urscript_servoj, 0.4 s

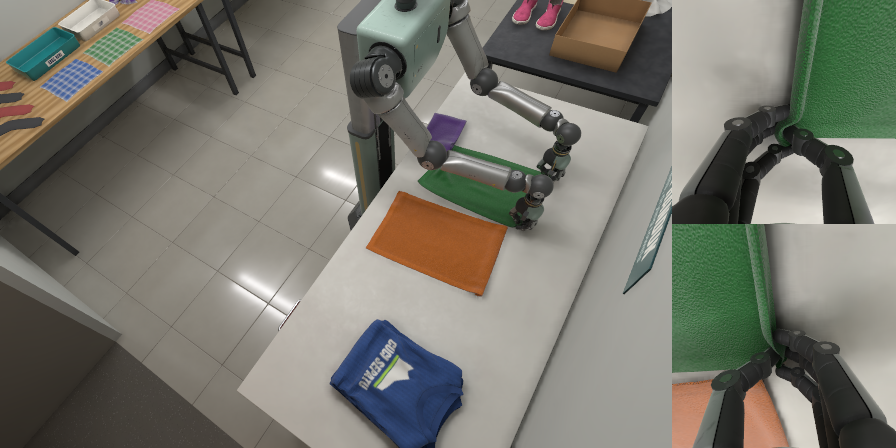R joints 28 -6 -9 61 -2 -92 14, 606 -125 821, -4 1 -100, 100 -2 -4, 3, tips 0 -13 145, 23 -3 145, 0 8 148, -23 -5 142. L joints 29 -5 -8 60 -18 -91 27, 609 125 821, -3 1 -100, -100 0 3, 4, tips 0 7 142, 23 -1 145, 0 -14 148, -23 10 142. Torso joints 864. Base. Camera 682 -1104 2266, -39 37 -84, 82 56 -14
servoj([0.4899, -0.1010, -0.1531, 1.0665, -0.0406, -1.6007, 0.2399]) # right
rq_move(249) # right
set_thumb([0.000, -0.013, 0.145]) # right
set_index([0.023, -0.003, 0.145]) # right
set_middle([0.000, 0.008, 0.148]) # right
set_ring([-0.023, -0.005, 0.142]) # right
servoj([0.5106, -0.0809, -0.1351, 1.0404, -0.3158, -1.5865, 0.4692]) # left
rq_move(248) # left
set_thumb([0.000, 0.007, 0.142]) # left
set_index([0.023, -0.001, 0.145]) # left
set_middle([0.000, -0.014, 0.148]) # left
set_ring([-0.023, 0.010, 0.142]) # left
set_torso([0.864])
set_base([0.000, 0.000, 0.0000])

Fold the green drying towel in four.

servoj([0.3747, -0.0707, -0.1997, 1.3235, -0.0296, -1.6541, 0.2670]) # right
rq_move(255) # right
set_thumb([0.000, 0.010, 0.132]) # right
set_index([0.023, -0.012, 0.140]) # right
set_middle([0.000, -0.009, 0.140]) # right
set_ring([-0.023, -0.008, 0.140]) # right
servoj([0.3900, -0.0760, -0.1337, 1.3011, -0.3369, -1.6430, 0.4851]) # left
rq_move(255) # left
set_thumb([0.000, -0.011, 0.133]) # left
set_index([0.023, 0.007, 0.141]) # left
set_middle([0.000, 0.003, 0.141]) # left
set_ring([-0.023, 0.011, 0.141]) # left
